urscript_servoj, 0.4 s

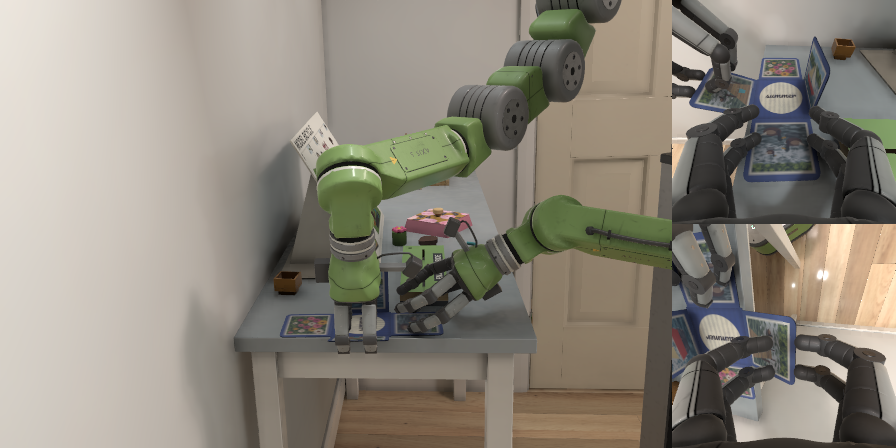R joints -26 41 18 30 129 123 95, 579 1 26, -9 -21 -97, 37 90 -23, 20, tips 18 -18 130, 18 18 130, -18 18 130, -18 -18 130. L joints -43 -14 -1 111 144 48 -75, 466 -70 29, 78 -37 -51, -42 -91 0, 55, tips 18 36 147, 18 -36 147, -18 -35 146, -18 37 147. Torso joints 709. Base. Camera 880 860 457, -29 -92 -27, -95 32 -5
servoj([-0.4486, 0.7166, 0.3108, 0.5260, 2.2470, 2.1398, 1.6624]) # right
rq_move(214) # right
set_thumb([0.018, -0.018, 0.130]) # right
set_index([0.018, 0.018, 0.130]) # right
set_middle([-0.018, 0.018, 0.130]) # right
set_ring([-0.018, -0.018, 0.130]) # right
servoj([-0.7510, -0.2357, -0.0247, 1.9426, 2.5102, 0.8314, -1.3036]) # left
rq_move(143) # left
set_thumb([0.018, 0.036, 0.147]) # left
set_index([0.018, -0.036, 0.147]) # left
set_middle([-0.018, -0.035, 0.146]) # left
set_ring([-0.018, 0.037, 0.147]) # left
set_torso([0.709])
set_base([0.000, 0.000, 0.0000])

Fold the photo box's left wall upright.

servoj([-0.4389, 0.6459, 0.4125, 0.5508, 2.1876, 2.2311, 1.5878]) # right
rq_move(217) # right
set_thumb([0.018, -0.018, 0.131]) # right
set_index([0.018, 0.017, 0.130]) # right
set_middle([-0.018, 0.017, 0.130]) # right
set_ring([-0.018, -0.018, 0.131]) # right
servoj([-0.7495, -0.2322, -0.0285, 1.9325, 2.5107, 0.8312, -1.3013]) # left
set_middle([-0.018, -0.042, 0.147]) # left
set_ring([-0.018, 0.041, 0.147]) # left
set_base([0.000, 0.000, -0.0001])
